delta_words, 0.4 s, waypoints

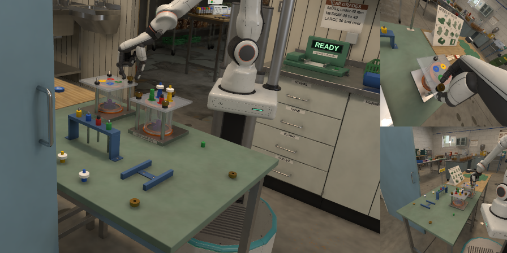R -212 433 1601, 0 100 1, -100 -1 3, 18, tips 18 38 177, 26 92 179, 10 63 99, -14 58 88, -31 58 79. Base. Camera 611, 4 37 93, 99 -11 0

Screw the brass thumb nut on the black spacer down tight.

R right 0 tipaway 0 close 18t486513499i514487499m500500500r500500499l500500499 B501500500
